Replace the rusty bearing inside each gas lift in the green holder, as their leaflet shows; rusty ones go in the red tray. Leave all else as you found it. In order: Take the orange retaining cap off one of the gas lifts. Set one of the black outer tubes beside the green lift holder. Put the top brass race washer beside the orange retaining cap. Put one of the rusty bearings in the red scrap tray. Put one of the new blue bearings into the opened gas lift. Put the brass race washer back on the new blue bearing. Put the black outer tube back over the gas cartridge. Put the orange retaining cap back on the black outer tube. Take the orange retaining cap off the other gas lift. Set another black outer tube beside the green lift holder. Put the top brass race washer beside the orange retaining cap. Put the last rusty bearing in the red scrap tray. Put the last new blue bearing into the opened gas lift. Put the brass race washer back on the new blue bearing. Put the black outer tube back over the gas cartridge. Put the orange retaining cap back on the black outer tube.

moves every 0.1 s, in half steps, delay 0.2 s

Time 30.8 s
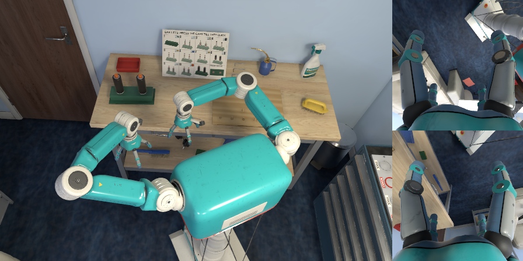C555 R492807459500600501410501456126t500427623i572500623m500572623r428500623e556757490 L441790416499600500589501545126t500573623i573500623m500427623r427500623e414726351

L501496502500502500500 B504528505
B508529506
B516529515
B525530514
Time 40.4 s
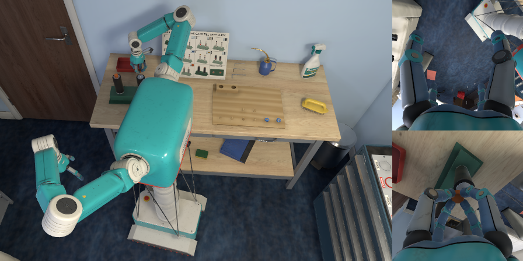C555 R424830584500600500478500402016t500486622i515500622m500515622r485500622e489748591 L377790391499600499522501598126t500573623i573500623m500427623r427500623e410726328

R486554578
R489570563
R492582550
R495590538
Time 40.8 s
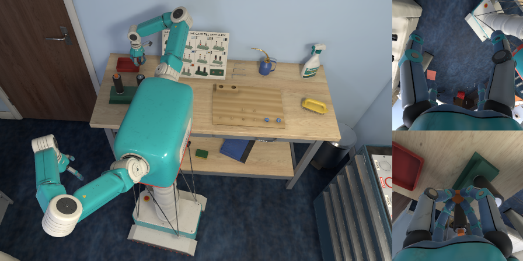C555 R421837602500600499478499402016t500486622i515500622m500515622r485500622e485752594 L377790391499600499522501597126t500573623i573500623m500427623r427500623e410726328

R496594527e462544513
R498596520e458548511
R496596514e461554509
R501590507501500502500e467556507
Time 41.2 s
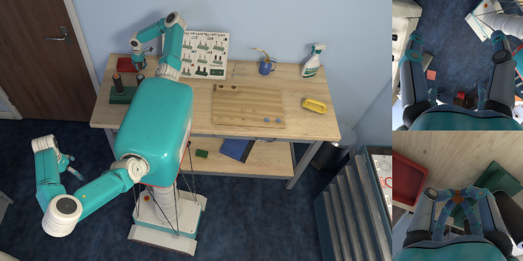C555 R419857611501600499478499402016t500486622i515500622m500515622r485500622e476762597 L377790391499600499522501597126t500573623i573500623m500427623r427500623e410726328

R503576503e471546503
R501556502
R499536498
R502518499
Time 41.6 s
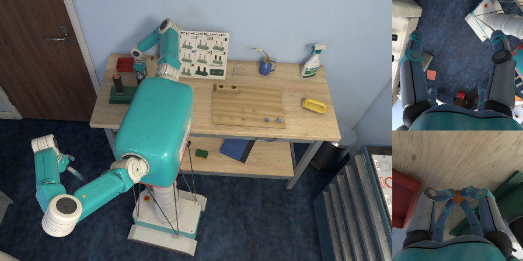C555 R419877614500600500479500402016t500486622i515500622m500515622r485500622e469773599 L376790391499600499522501598126t500573623i573500623m500427623r427500623e410726328

hold
R503498500
hold
hold
